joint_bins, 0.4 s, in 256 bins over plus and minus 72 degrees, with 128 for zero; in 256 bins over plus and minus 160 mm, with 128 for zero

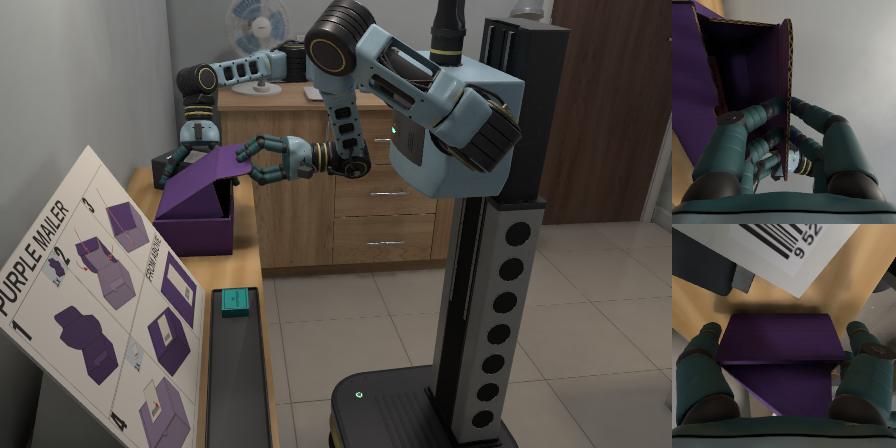R joints 90 47 -92 90 107 -73 -137, 521 -148 62, 1 38 -92, -100 5 1, 112, tips 19 -72 128, 19 72 128, -19 73 127, -19 -80 123. L joints 126 -16 -128 126 -142 107 152, 437 -22 155, 100 -3 0, 0 0 100, 0, tips 19 8 131, 19 -5 129, -19 -6 129, -19 7 130. Torso joints 602. Base. Camera 496 1067 535, -20 -88 -43, -98 21 4

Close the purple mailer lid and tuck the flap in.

128 128 128 128 128 128 128 255 128 128 128 128 128 128 128 128 128 128 128 128 128 128 128 128 128 128 128 1 128 128 128 128 128 128 128 129 127 128 128 127 128 128 128 128
